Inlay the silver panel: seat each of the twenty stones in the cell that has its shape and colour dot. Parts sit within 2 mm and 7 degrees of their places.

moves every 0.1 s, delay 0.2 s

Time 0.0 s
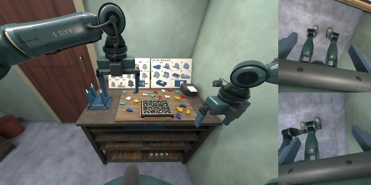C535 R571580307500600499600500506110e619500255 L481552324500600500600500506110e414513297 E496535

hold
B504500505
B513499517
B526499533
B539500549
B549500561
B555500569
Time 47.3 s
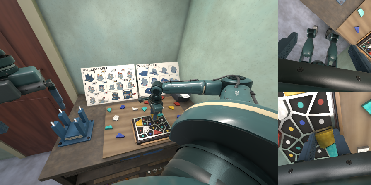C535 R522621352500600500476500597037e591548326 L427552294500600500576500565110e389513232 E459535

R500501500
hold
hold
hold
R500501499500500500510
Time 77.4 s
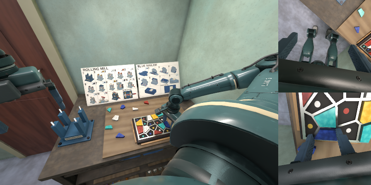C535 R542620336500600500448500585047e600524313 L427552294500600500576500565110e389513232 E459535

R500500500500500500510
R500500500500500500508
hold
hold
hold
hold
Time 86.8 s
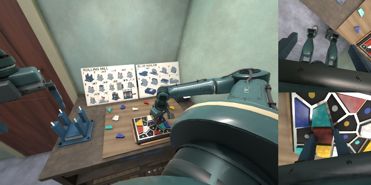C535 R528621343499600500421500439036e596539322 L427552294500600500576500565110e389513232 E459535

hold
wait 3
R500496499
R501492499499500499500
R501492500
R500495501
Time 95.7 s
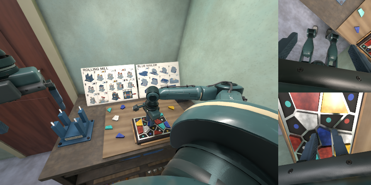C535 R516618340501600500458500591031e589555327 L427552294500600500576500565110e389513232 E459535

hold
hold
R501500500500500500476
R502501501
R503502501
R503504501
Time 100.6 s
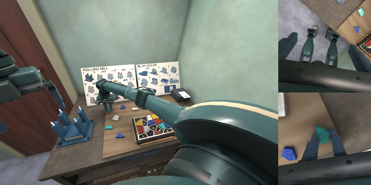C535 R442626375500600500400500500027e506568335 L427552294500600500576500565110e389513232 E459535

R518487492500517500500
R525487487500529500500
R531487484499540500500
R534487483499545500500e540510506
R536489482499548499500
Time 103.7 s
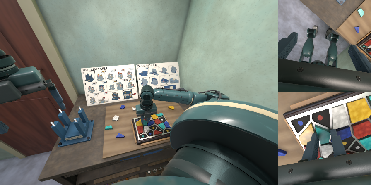C535 R509619341500600500598500517027e583568328 L427552294500600500576500565110e389513232 E459535

R500500500500500500510
R500500500500500500507
hold
hold
R500499500
R500496500
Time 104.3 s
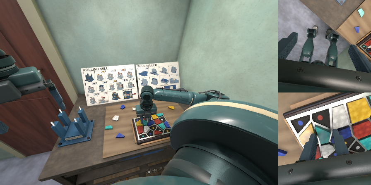C535 R509619341500600500598500517034e583568328 L427552294500600500576500565110e389513232 E459535

R500495500
hold
hold
hold
R500500500500500500474
R500501500
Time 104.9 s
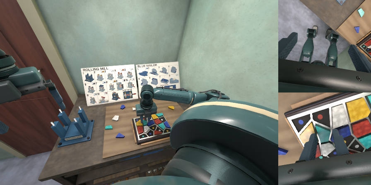C535 R509618341500600500598500517034e583567328 L427552294500600500576500565110e389513232 E459535

hold
hold
hold
hold
R500501500
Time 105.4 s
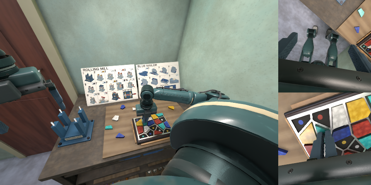C535 R509618341500600500598500517005e583567328 L427552294500600500576500565110e389513232 E459535

R500502500
R500506500
R500512500
hold
R501504500
R501501500
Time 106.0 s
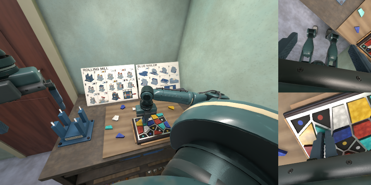C535 R509620342500600500598500517005e583568329 L427552294500600500576500565110e389513232 E459535

hold
hold
R501495509500500499540
R502490520500500499540
R503490537500499500540
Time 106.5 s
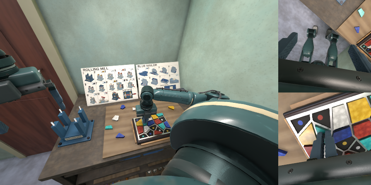C535 R509619342500600500598500517009e582568328 L427552294500600500576500565110e389513232 E459535

R505493550
R505498561500498501500
R505503566500498500500
R506507567501497500500
R506510565501497500500
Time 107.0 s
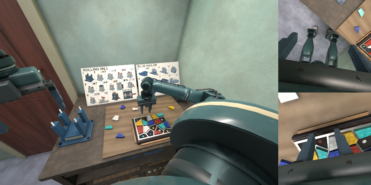C535 R511616365500600499598500519049e576569332 L427552294500600500576500565110e389513232 E459535

R505513557
R504514545501498500500
R503514529
R501511515
R500507505
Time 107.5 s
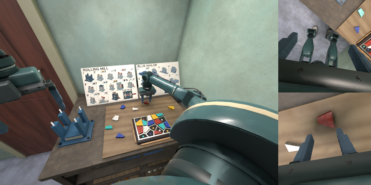C535 R514622393500600499597500523049e562572337 L427552294500600500576500565110e389513232 E459535

hold
hold
hold
R500504501
R500507501
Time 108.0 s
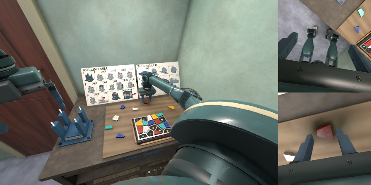C535 R514625396500600500597500524049e561572337 L427552294500600500576500565110e389513232 E459535

R500506500
hold
hold
hold
R500501500500500500460
R500501500500500500460
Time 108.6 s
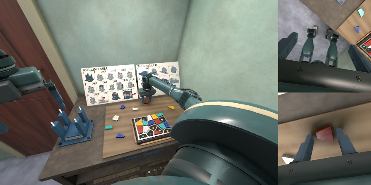C535 R514627396500600500597500524049e561573337 L427552294500600500576500565110e389513232 E459535

R500500500500500500460
R500500500500500500461
hold
hold
hold
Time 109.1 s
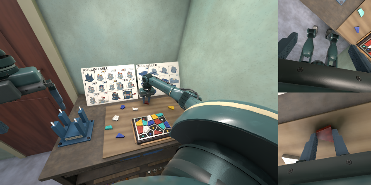C535 R514627396500600500597500524032e561573337 L427552294500600500576500565110e389513232 E459535

hold
R499492494
R497485486500501500500
R496481472500503500500
R495480460500505500500e525493493
R494482450499506500500e527492492
R493484445499506500500
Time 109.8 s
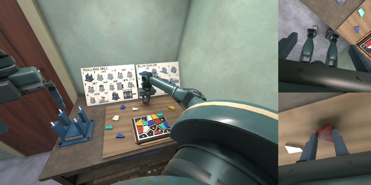C535 R512620385500600501598500520032e568571335 L427552294500600500576500565110e389513232 E459535

R492488442499507500500
R492491442499507500500
R493497448499506500500
R495501458499505500500
R496505473
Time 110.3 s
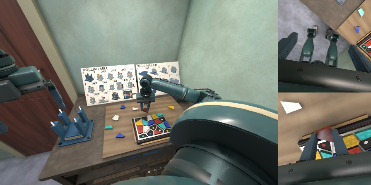C535 R509614357500600501600500509032e578568331 L427552294500600500576500565110e389513232 E459535

R498507487
R499506496500501500500
R499502499
R499500500500500500500
hold
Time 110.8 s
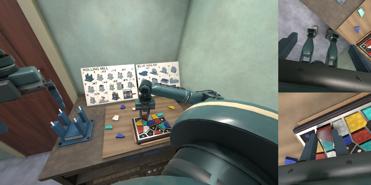C535 R507616350500600500600500505032e579569330 L427552294500600500576500565110e389513232 E459535

R500500500
hold
R500504500500501500500
R500508500500502500500
R499508500
R500505500
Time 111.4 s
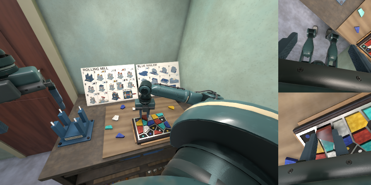C535 R507618350500600500600500504032e579570330 L427552294500600500576500565110e389513232 E459535

R500503500
hold
hold
hold
R500500500500500500510
R500500500500500500507
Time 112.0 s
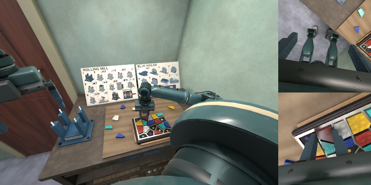C535 R507619350500600500600500504032e579570329 L427552294500600500576500565110e389513232 E459535

hold
hold
R500498500
R500496500
R500495501
hold
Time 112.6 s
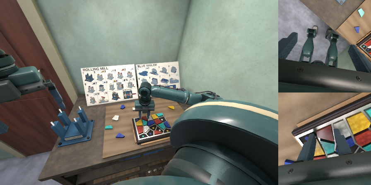C535 R507619350500600500600500504039e579570329 L427552294500600500576500565110e389513232 E459535

hold
hold
R500501500500500500471
hold
R500502500
R500504500
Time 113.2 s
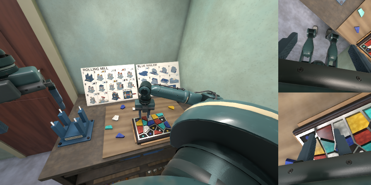C535 R507618350500600500600500504027e579570330 L427552294500600500576500565110e389513232 E459535

R500509500
R500512500
R500506500
R500502500
R500501500
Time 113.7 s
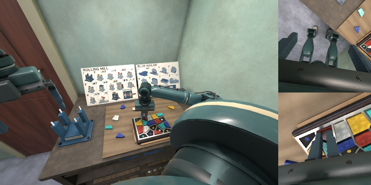C535 R507620350500600500600500504010e579570330 L427552294500600500576500565110e389513232 E459535

hold
hold
R496494503500498500540
R491488507500494500540
R481486516500483500540
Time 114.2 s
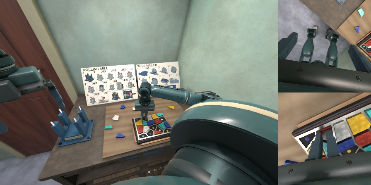C535 R507619350500600500600500504011e579570330 L427552294500600500576500565110e389513232 E459535

R471489524500472500533
R463495530500462500500
R460500532500456500500
R460504534501454500500
R460506534501454500500
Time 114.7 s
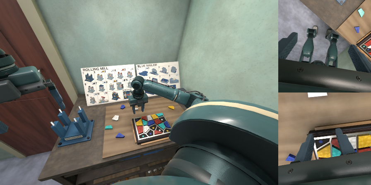C535 R494614361501600499588500547056e560575337 L427552294500600500576500565110e389513232 E459535

R460510534500454501500
R461513533500454501500
R467515528501459501500
R474516522501467500500
R484514514501480500500
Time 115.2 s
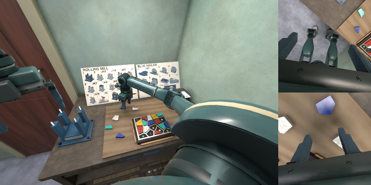C535 R472620379501600499519501598057e536572341 L427552294500600500576500565110e389513232 E459535

R492511507501490501500
R498506503501496501500
R501503501
hold
hold
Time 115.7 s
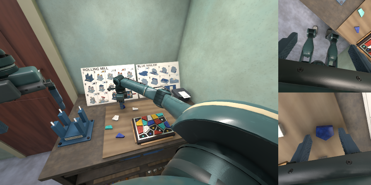C535 R467624383500600500499500600057e529571341 L427552294500600500576500565110e389513232 E459535

R500505499500501500500
R499509499
R499508499
hold
hold
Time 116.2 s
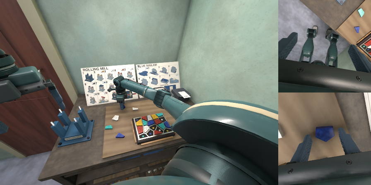C535 R467627383500600500500500600057e529572340 L427552294500600500576500565110e389513232 E459535

hold
R500500500500500500460
R500500500500500500460
R500500500500500500460
R500500500500500500460
R500500500500500500490
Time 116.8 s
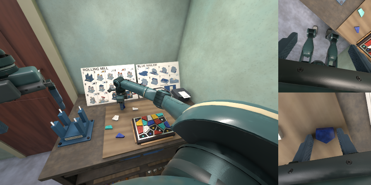C535 R467627383500600500500500600042e529573340 L427552294500600500576500565110e389513232 E459535

R500500500500500500490
R500500500500500500490
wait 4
R505493494500501500500
R511486487500502500500
R520483476500506500500e535499502
R528483466500509500500
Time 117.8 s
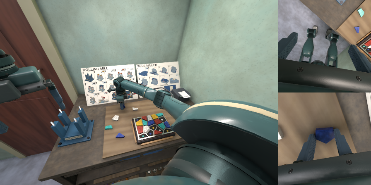C535 R469625381500600500500500600040e533573341 L427552294500600500576500565110e389513232 E459535

R534484458499512500500
R538485454499514500500
R539487452499515500500
R539488451499515500500
R540490451499515499500
